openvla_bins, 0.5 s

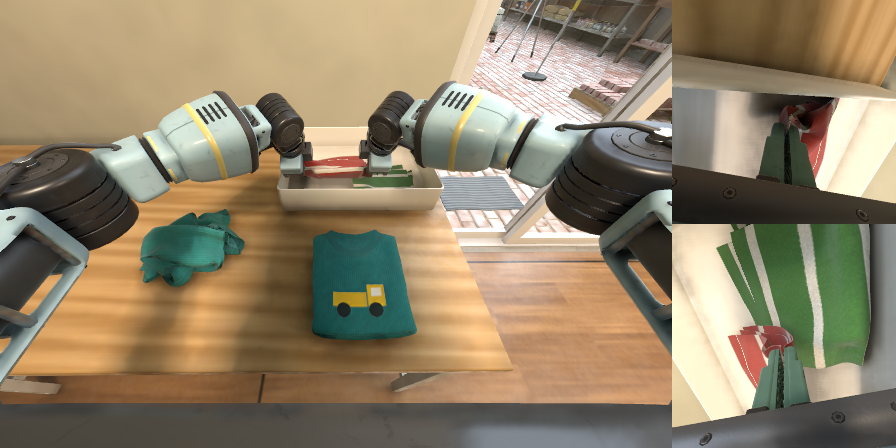R 96 -158 626, -5 19 98, 0 98 -19, 3. L -98 -152 624, 4 20 98, 0 -98 20, 3. Base. Head 0 50. Camera 1250, 0 -64 -77

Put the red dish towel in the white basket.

128 159 127 101 128 127 0 128 159 127 102 128 128 0 128 128 128 128 128
